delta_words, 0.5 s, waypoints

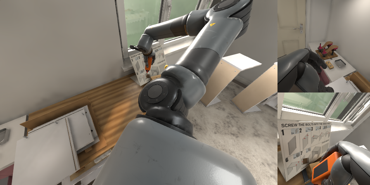R 65 425 657, -3 100 5, 50 -2 87, 34, tips 1 22 121, 26 69 124, 6 77 125, -14 68 122. L -498 349 -26, -26 71 66, 93 0 37, 49, tips 17 -14 124, 27 -80 125, 6 -80 125, -16 -81 121. Base. Head -64 49. Camera 1486, 0 76 65, 100 0 0

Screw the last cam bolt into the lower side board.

R right 168 down 7 away 7 cw 13 close 15t510532490i499481494m500487496r500498500 L near 1 open 1t500500500i500500500m500500500r500500500 B500500500 E500500
